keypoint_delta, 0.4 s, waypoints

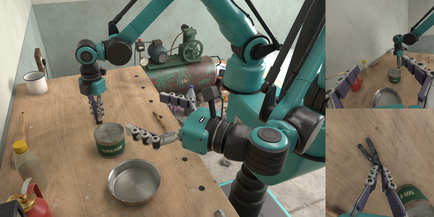R -242 581 753, 0 100 0, 88 0 -48, 10. L -36 328 438, -85 7 53, 53 -5 85, 116. Camera 619, 0 59 81, 100 -1 0

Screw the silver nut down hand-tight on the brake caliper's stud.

R499502500526499510475499488 L500500500
